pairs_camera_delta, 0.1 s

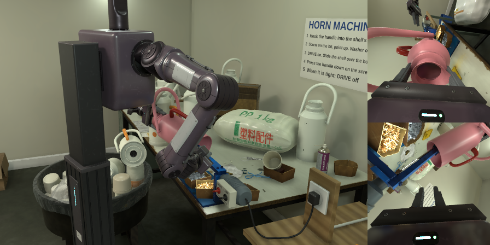R 83 110 1302, 38 -15 91, -68 -72 16, 24. L -106 -2 1673, 71 43 -56, -18 87 45, 83. Base. Camera 712, 0 -95 -30

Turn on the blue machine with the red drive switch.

R: position x=+15 y=-42 z=+32 rotation rx=+1.8 ry=+0.3 rz=-8.5 | L: position x=+23 y=+14 z=-9 rotation rx=-1.4 ry=+2.2 rz=-0.9 grip=-10 | base forward=+0 left=+0 turn_left=+0.0
